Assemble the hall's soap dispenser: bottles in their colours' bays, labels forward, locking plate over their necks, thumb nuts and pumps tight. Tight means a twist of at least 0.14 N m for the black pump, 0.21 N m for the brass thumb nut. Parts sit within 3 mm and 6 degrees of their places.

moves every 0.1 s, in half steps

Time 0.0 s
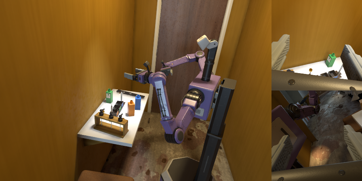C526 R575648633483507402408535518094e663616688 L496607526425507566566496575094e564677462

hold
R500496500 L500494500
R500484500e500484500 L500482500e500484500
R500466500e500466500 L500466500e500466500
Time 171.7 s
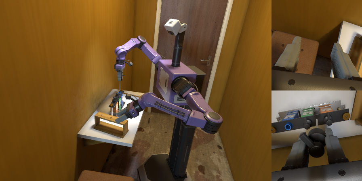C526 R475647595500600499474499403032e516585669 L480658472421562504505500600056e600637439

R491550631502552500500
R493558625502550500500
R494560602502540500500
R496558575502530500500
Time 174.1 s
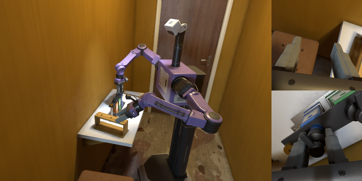C526 R473688623500600499441499419032e521605687 L480658472421562503505500600056e600637439

hold
R500502500502502500500
R500506502
R500510502
R500514502
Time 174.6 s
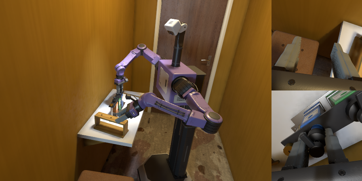C526 R473689623500600500440500420032e520605686 L480658472421562503505500600056e600637439

R500514500
R500512500
hold
hold
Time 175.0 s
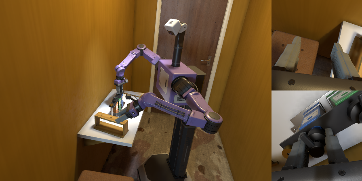C526 R473691623500600500440500420032e520606686 L480658472421562503505500600056e600637439

R500504500500548500500
R500504500500596500500
R500504502500630500500
R500504502498636500500
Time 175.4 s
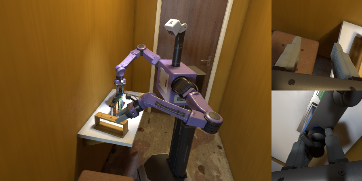C526 R473691623500600500406500466032e520607686 L480658472421562503505500600056e600637439

R500504502498638500500
R500504502500638500500
R500504500500638500500
R502504500500638500500
